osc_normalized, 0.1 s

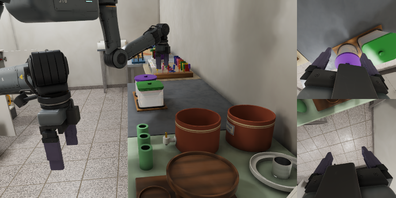R 290 -350 186, 0 0 -100, 42 -91 0, 94. L 176 587 206, 0 0 -100, -8 -100 0, 94. Base. Camera 688 -695 488, -41 85 -34, 91 42 -4

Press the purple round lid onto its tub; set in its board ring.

done
